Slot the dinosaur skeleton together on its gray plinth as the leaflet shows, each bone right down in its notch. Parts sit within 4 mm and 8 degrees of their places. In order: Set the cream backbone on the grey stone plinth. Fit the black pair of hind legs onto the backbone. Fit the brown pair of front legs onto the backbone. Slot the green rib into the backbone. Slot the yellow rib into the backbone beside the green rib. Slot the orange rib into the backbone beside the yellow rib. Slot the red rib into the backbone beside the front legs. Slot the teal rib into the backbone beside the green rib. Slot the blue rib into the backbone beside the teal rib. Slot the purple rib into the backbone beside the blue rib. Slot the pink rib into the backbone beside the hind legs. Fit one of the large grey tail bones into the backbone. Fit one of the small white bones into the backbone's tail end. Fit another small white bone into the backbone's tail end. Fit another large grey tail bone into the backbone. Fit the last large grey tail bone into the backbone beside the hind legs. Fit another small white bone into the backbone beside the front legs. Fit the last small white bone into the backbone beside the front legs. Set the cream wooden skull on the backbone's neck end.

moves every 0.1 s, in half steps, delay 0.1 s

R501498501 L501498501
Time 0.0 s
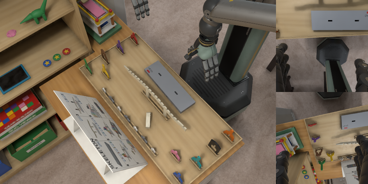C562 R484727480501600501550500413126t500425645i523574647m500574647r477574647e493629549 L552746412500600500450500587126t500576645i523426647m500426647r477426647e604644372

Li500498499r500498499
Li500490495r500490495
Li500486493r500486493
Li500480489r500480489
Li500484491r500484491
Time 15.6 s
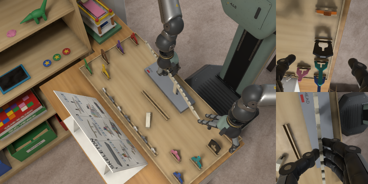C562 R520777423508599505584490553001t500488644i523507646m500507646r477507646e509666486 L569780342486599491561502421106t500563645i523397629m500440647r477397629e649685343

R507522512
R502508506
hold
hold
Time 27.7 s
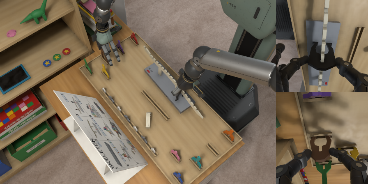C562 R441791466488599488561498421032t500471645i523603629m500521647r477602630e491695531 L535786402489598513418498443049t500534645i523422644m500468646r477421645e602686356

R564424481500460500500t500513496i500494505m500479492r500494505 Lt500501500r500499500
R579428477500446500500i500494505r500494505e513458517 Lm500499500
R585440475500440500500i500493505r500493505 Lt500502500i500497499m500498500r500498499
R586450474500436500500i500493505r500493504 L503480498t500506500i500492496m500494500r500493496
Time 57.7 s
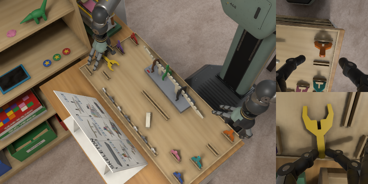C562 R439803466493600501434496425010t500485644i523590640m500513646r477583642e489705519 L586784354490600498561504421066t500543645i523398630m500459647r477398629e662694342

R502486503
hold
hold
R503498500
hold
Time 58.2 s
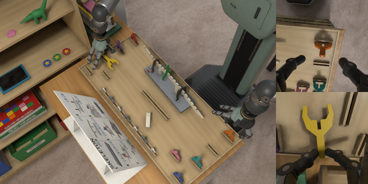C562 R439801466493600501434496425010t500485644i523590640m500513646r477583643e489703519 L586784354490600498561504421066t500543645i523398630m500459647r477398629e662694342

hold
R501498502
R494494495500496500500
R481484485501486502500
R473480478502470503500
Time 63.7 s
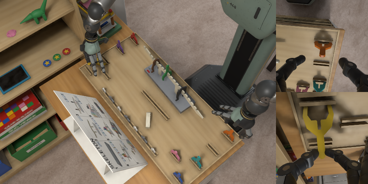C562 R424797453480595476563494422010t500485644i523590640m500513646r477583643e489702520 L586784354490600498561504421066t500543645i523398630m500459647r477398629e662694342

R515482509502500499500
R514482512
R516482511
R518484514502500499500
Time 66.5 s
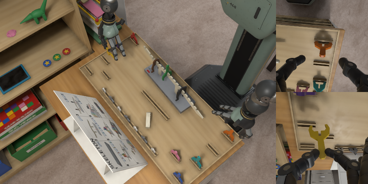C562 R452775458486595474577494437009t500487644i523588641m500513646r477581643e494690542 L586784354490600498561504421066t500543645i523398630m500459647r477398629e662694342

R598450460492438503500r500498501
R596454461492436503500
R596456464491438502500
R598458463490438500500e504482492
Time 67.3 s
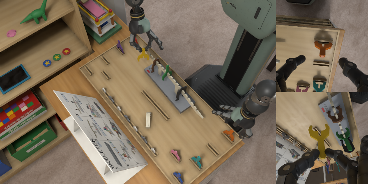C562 R496756441514591461597496525009t500487644i523584643m500513646r477578645e497682543 L586784354490600498561504421066t500543645i523398630m500459647r477398629e662694342

R584524465495454496500
R560546477495466496500
R530548490496482498500
R509538498
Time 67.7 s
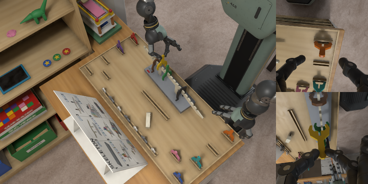C562 R515761433530589465582495558009t500487644i523584643m500513646r477578645e494682533 L586784354490600498561504421066t500543645i523398630m500459647r477398629e662694342

R502520503
R502506503
hold
hold
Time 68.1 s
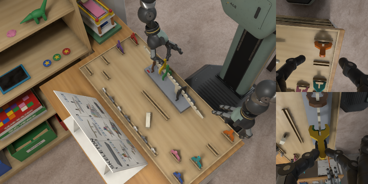C562 R516766432531588465580496560009t500487644i523584643m500513646r477578645e493685532 L586784354490600498561504421066t500543645i523398630m500459647r477398629e662694342

R500502500502500496500 L501504502t500498500m500502500
R500508500504498492500 L501510502499502498500t500495500m500505500
R500516500504498495500 L500516500
R500522500 L501520502t500495500m500505500
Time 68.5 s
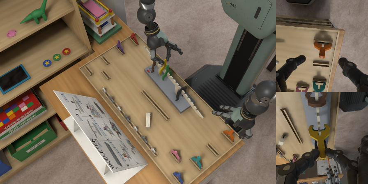C562 R516767432534588466580493560009t500487644i523584643m500513646r477578645e493685531 L586785354491600498561504420064t500542645i523398630m500461647r477398629e661694342

R501524502 L502522503t500495500m500505500
R502520503 L502518503t500495500m500505500
R502516503 L501512502t500495500m500505500
R500514503 L501508502t500495500m500505500
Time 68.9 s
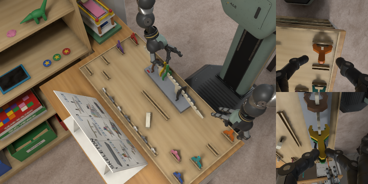C562 R516772432534588467579491560008t500487644i523584643m500513646r477578645e492688529 L586790354491600498560503420052t500536645i523398630m500466647r477398629e660696341

R498510501 Lt500495500m500506500
R501504502 Lt500495500m500506500
Lt500495500m500506500
R502500503 Lt500494500m500506500
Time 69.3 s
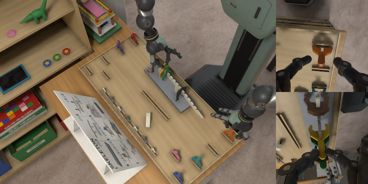C562 R516774432534588467579492560008t500487644i523584643m500513646r477578645e492689529 L586791354491600498560503420041t500531645i523398630m500472647r477398629e660697341

Lt500494500m500506500
Lt500494500m500506500
Lt500494500m500506500
Lt500494500m500506500
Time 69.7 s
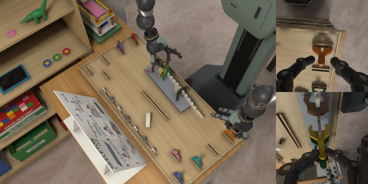C562 R516774432534588467579492560008t500487644i523584643m500513646r477578645e492689529 L586791354491600498560504420029t500525645i523398630m500479647r477398629e660697341

Lt500494500m500506500
Lt500494500m500506500
Lt500494500m500506500
Lt500494500m500506500
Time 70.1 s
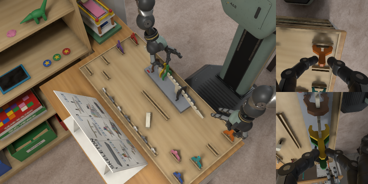C562 R516774432534588467579492560008t500487644i523584643m500513646r477578645e492689529 L586791354491600498560504420016t500519645i523398630m500486647r477398629e660697341

Lt500499499m500502499
Rt500507497i500503498m500487495 L500492503t500496498i500501501m500509496r500501501
R501500502501500502500t500502499i500501500m500497499e501494492 L496472508t500491496i500505504m500516492r500506505
Rt500499500m500501500e503488490 L486448518500504500500t500487494i500506505m500520490
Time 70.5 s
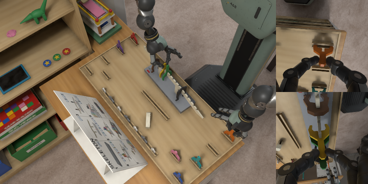C562 R516774432534588467579492560009t500487644i523584643m500513646r477578645e492689529 L586790354491600498560504420011t500517645i523398630m500488647r477398629e660697341

L468430540502516499500i500506505r500506505
Rt500499500 L448418560500528500500t500487495i500506505r500506505e442434509
R500500503500500500500t500499500i500499501m500501500 L438414573500536500500i500506505r500506505e426418519
R498492504t500495500i500503498m500504500r500504498 L436416577502540499500i500507505r500507505e423426524
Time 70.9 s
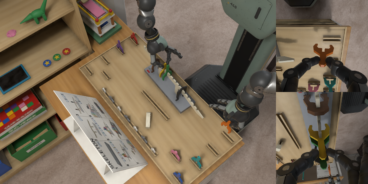C562 R516774432534589468579492560012t500485644i523584643m500515647r477578645e492687528 L579777362490600499551504414009t500515644i523404635m500489646r477404635e653688342

R496474508t500490500i500509494m500508499r500512493 L431418581502544499500r500507504e420422534
R490462523500506500500t500488501i500508495m500510500r500514492 L431424581500546500500e419422545
R474470555502524503500t500487501i500513491m500511500r500514492 L429428582500546500500i500503502r500505503e421432548
R459484584506542505500i500508494m500509500r500511492 L427430586501548502500i500503502r500507504e419448549
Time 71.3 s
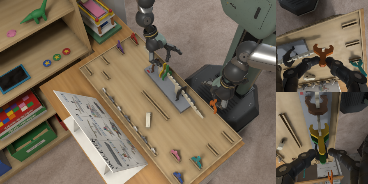C562 R514770434533589467581491559026t500478644i523589640m500521646r477587640e493685532 L564759378491600502521504402009t500515644i523411640m500489646r477413640e636670350

R452496595512554506500t500494500r500510492 L424432588501552502500e419454555
R454504591515560506500i500506495r500507494 L424440588500552500500e416460562
R457508581516562505500i500506494m500501500 L423448587500550500500e417464569
R460512579518562504500r500503498 L420456589503550500500e413470577
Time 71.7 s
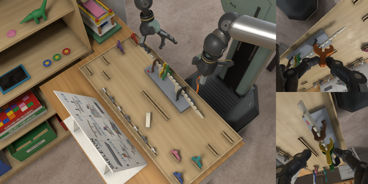C562 R504769453516592465597492524043t500469645i523597634m500530646r477600631e498688551 L547745397493600505483504402009t500515644i523414642m500489646r477419644e619659362

R460514576517562502500i500503497 L419470592503548500500e414478581
R460514576518562501500 L417486596501548502500
R460518576518562497500 L419512592500546503500
R460522576516562495500 L428542583501546502500
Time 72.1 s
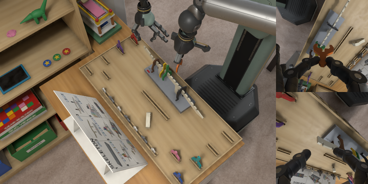C562 R494772470500596473597493476043t500469645i523602629m500530646r477603629e502691561 L528738417496600508448505415009t500515644i523414642m500489646r477419644e599654380

R457528578516562495500 L444576565501542502500
R457532579515560493500 L463598546501536502500
R461540570512552493500 L479600526501530502500
R471544555511540494500 L493584510501520502500
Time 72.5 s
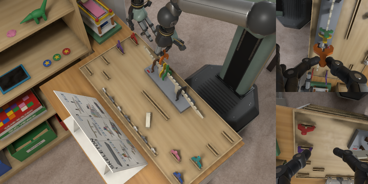C562 R484779487495599486575494434043t500469645i523602629m500530646r477603629e504696567 L514753432499600509424505435009t500515644i523414642m500489646r477419644e583662393

R484540535506522498500 L501562502501510502500
R494530515 L504540499
R501514504 L504518499500500503500
hold
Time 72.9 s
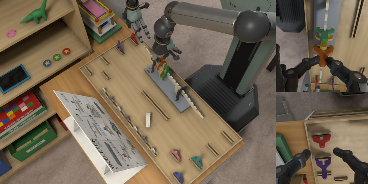C562 R479788496496600491561496421043t500469645i523602629m500530646r477603629e505700569 L513767434500600510418505443009t500515644i523414642m500489646r477419644e577670393

hold
hold
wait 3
L503498498
hold
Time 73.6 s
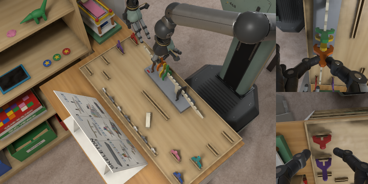C562 R479788496495599491562496421043t500469645i523602629m500530646r477603629e505700569 L513768434499600509418504443009t500515644i523414642m500489646r477419644e577670393

hold
R505502496502502499500t500501500 L506504501
R505510494t500504500m500496500e491488482 L504510502501502502500
R504516495502502499500t500505500e492492486 L504516502
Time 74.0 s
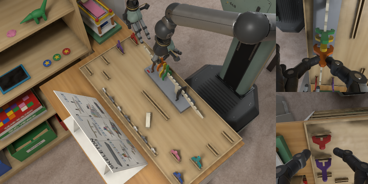C562 R479789495496600492561496421043t500469645i523602629m500530646r477603629e504700569 L513769434499600510418504443009t500515644i523414642m500489646r477419644e577670393

R503518498t500505500m500496500 L504520499
R504520502t500505500m500496500 L504522499
R504518502t500505500m500496500 L503522500
R503512500t500505500m500496500 L504516502
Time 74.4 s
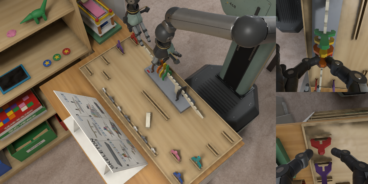C562 R479793495496600492561496420033t500474645i523602629m500525646r477603629e503699567 L513774433498599510417504444009t500515644i523414642m500489646r477419644e576673392

R502506499t500505500m500496500 L503512500
Rt500505500m500496500 L503508500
Rt500505500m500496500 L503504500
R503498500t500505500m500496500 L504502499
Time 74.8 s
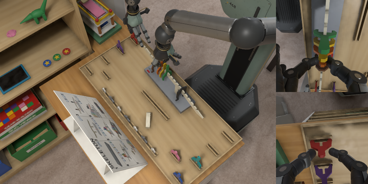C562 R479795495496600492561496420023t500480645i523602629m500520646r477603629e503700566 L513776434498599510417504444009t500515644i523414642m500489646r477419644e575675392

Rt500505500m500496500
Rt500505500m500496500 L502498499
Rt500505500m500496500
Rt500505500m500496500
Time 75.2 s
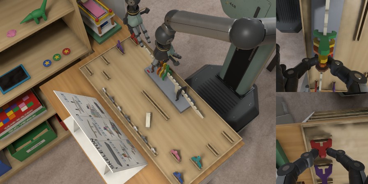C562 R479795495496600492561496420013t500485645i523602629m500516646r477603629e503700567 L513777434498599510417504444009t500515644i523414642m500489646r477419644e575675392

Rt500501500m500500501
R503488500t500504498i500499501m500493497r500499501 Lt500492497m500513495r500501500
R503462498500498500500t500508496i500495504m500486494r500496503 L504498499501500502500t500498499m500503499r500501500
R497432490500492500500t500512495i500494505m500480491r500493506 Lt500501500m500499500r500499500
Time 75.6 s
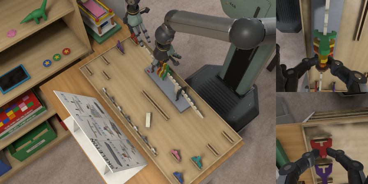C562 R479793495496600492561496421011t500487645i523602629m500515647r477602630e503700567 L513777434498599510417504444009t500515644i523414642m500489647r477420644e575675392

R487404470500478500500t500511495i500494505m500482492r500493505 Lr500499500
R477392447500464500500t500512495i500494505m500482492r500494505e482442451 Lt500501500m500500499
R467390424500454500500i500494505r500494505e475428421 Lt500501500m500500499
R465400408500448500500i500493505r500493504e479416403 L502490499t500504500m500497500
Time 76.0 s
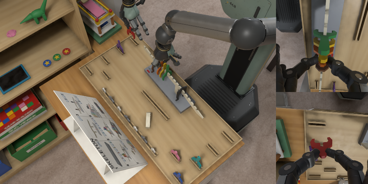C562 R475773487498600491575496434009t500487644i523595635m500514646r477595636e502692563 L513777434498599510417504444013t500517645i523414642m500487647r477419644e576675391

R469414398500446500500i500493504r500494504e483416389 L503466498t500509500i500493495m500490500r500491495
R477420391501444502500i500493504r500495503e490426382 L505434491500494500500t500512500i500492494m500488500r500485490
R493430382500442503500i500493504r500493504e499432374 L512408470500480500500t500512500i500491494m500487500r500484490
R515444382498442501500i500493504r500494503e510440379 L520402444500466500500t500509500i500490492m500490500r500487490
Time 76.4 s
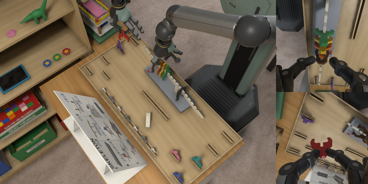C562 R469755464502600492595496470008t500488644i523587640m500514646r477588640e499675540 L514767432497599510419504441030t500525645i523408638m500478646r477410639e578671391

R549460387498440501500i500493504e514456396 L530416414501458502500t500505500i500491493m500494500r500491493
R581482402498442501500r500496502e512476423 L537442391501454502500t500502500i500493494
R608510434498444501500r500496502e504492456 L539470380501452502500r500497497
R622534465500446500500e499502478 L539488374501448502500
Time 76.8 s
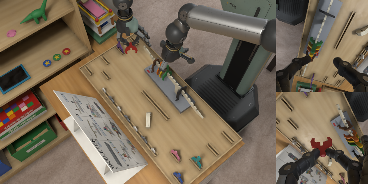C562 R481748442505600493599496514008t500488644i523580645m500514646r477581644e502664518 L520751412493599510442504418044t500531645i523398630m500470647r477398630e592663379

R621556490499448498500e488520491 L539504374501444502500i500498498
R608570503499454498500e482532493 L539514374501444502500r500499499
R579578507499464498500 L541522376500444500500
R550574507499474498500 L539526377498444501500
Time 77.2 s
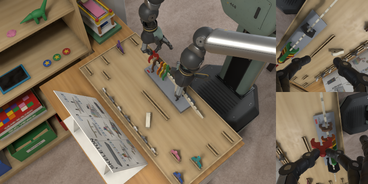C562 R506762440508600495587496549008t500488644i523579645m500514646r477579645e500667516 L529753384488599507481505402044t500531645i523399631m500470647r477398629e607666363

R525560506499486498500 L537532378498444504500e553528457
R511540504 L537534381498444504500
R505518504 L538538385500448503500
L539544384498450501500
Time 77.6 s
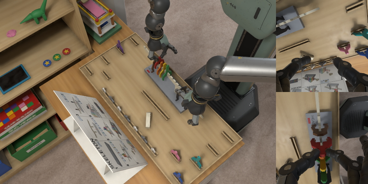C562 R510773440509600495582495557008t500488644i523579645m500514646r477579645e497674513 L537760358484599501522505403044t500531645i523399631m500470647r477397629e620672353

R501498502 L537548384497452502500e529536475
L534550393497456502500e523532480
L529546410497466502500
L524542429498476501500
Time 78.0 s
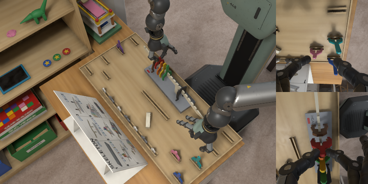C562 R511773440509599495582495557008t500488644i523579645m500514646r477579645e497674513 L545771333484599495554504416044t500531645i523399631m500470647r477397629e627680347

L515534453498488501500
L507524477498496501500
L505512494
hold
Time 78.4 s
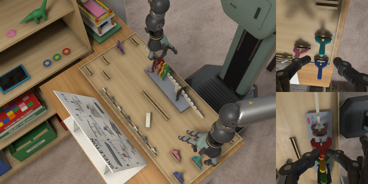C562 R511773440509599495582495557008t500488644i523579645m500514646r477579645e497674513 L548779324484598493561504421044t500531645i523399631m500470647r477397629e629685345

hold
hold
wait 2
R501500504 L498498504
R499500506
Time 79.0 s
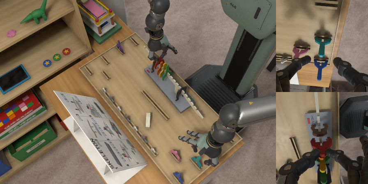C562 R511773440509599495582495557008t500488644i523579645m500514646r477579645e497674513 L548779324484598493561504421044t500531645i523399631m500470647r477397629e629685345

hold
hold
hold
R499500498503500500500 L501502502t500498500i500498498m500502500
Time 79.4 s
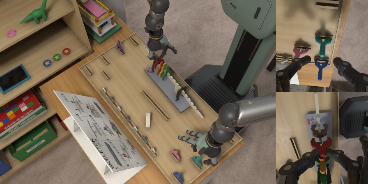C562 R510774441509599495582495557008t500488644i523579645m500514646r477579645e497674514 L548779325484598493561504421044t500531645i523399631m500470647r477397629e629685345

R498500497504500499500 L501508502500502497500t500495500m500505500
R499500498 L501516502
R500504500502500499500 L501522502t500495500i500498498m500505500
R502514503 L502520503t500495500m500505500
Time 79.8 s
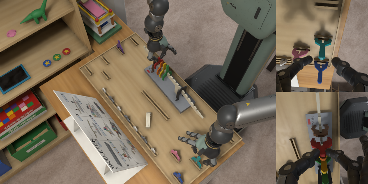C562 R510774440509600497582494557008t500488644i523579645m500514646r477579645e497674512 L548782324485599493560504420036t500528645i523399631m500474647r477397629e628686345

R502522503 L501516502t500495500m500505500
R500522503 L501512502t500495500m500505500
R501518502 L500508503t500495500m500505500
R501516502 Lt500495500m500505500
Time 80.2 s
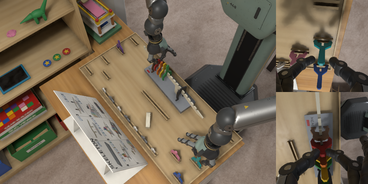C562 R510778440510599498582493557008t500488644i523579645m500514646r477579645e496676511 L548785324485599493560504420025t500523645i523400631m500480647r477397629e627689344

R501512502 L502498503t500495500m500505500
R501508502 Lt500495500m500505500
R501504502 Lt500495500m500505500
Lt500495500m500505500
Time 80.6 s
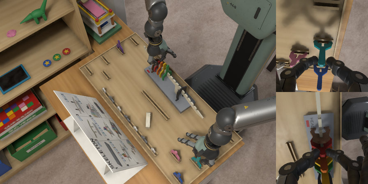C562 R510781440510600498582493557008t500488644i523579645m500514646r477579645e496678510 L548786325485599493560504420015t500517645i523400631m500485647r477397629e627689344

Lt500495500m500505500
Lt500498499i500498498m500505498
Lt500494497i500501500m500512494r500504503
Rt500509497m500486495r500499500 L501494502t500489495i500504503m500519491r500506505
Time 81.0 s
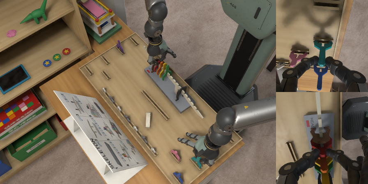C562 R510781440510600498582493557008t500488644i523579645m500514646r477579645e495678510 L548786325485599493560504420011t500515645i523400632m500487647r477398629e627689344

R501502502501500502500t500503499m500495499 L499472506t500488494i500506505m500518491r500506505
Rt500499500m500501500r500501500 L498446514500504500500t500487495i500505504m500518492r500506505
R502500503501500502500r500501500 L492426542500518500500i500503502r500506505
Rt500499500 L484418571500534500500t500488495i500503502r500507505
